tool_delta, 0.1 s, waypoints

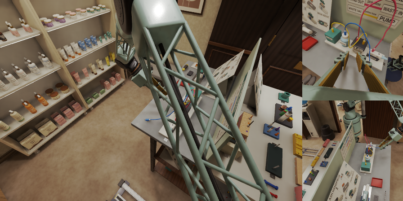R 87 638 628, 70 70 -14, -21 1 -98, 32. Base. Camera 808, 0 74 67, 100 0 0

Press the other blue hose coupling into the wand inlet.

R477533475501471497500 B500500500
